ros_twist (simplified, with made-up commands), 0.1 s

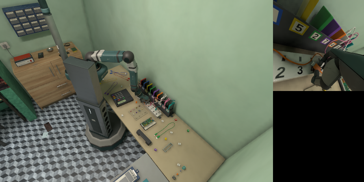R 145 -493 32, -9 -2 -100, 26 -96 -1, 7, tips 18 31 107, 18 63 108, 6 43 74. Base. Camera -797 -754 1249, 64 24 -73, 37 -93 1

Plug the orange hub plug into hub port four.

twist: {linear: {x: 0.000, y: 0.000, z: 0.000}, angular: {x: 0.00, y: 0.00, z: 0.00}}
gripper: {position: 0.006}
thumb: {thumb_x: 0.000, thumb_y: 0.025, thumb_z: -0.005}
index: {index_x: 0.006, index_y: -0.024, index_z: 0.001}
middle: {middle_x: 0.000, middle_y: 0.000, middle_z: 0.000}
cmd_vel: {linear: {x: 0.000, y: 0.000}, angular: {z: 0.00}}
